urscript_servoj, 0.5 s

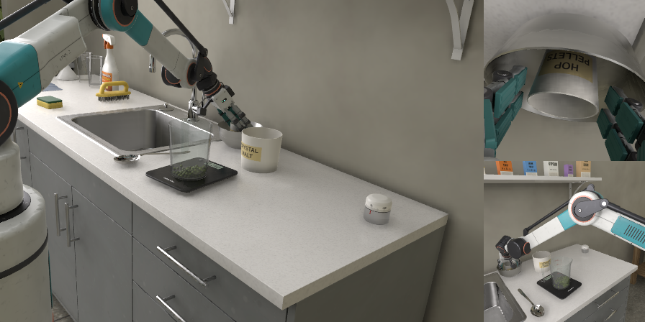R joints -26 66 119 -29 60 -132, 929 313 75, 62 -17 -76, 26 97 0, 87. Torso joints 196. Camera -136 -877 514, 64 69 -34, 75 -65 7
servoj([-0.4452, 1.1586, 2.0836, -0.5028, 1.0508, -2.2976])
rq_move(71)
set_torso([0.196])

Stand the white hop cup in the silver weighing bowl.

servoj([-0.4818, 0.9547, 2.0373, -0.5206, 1.0697, -2.2614])
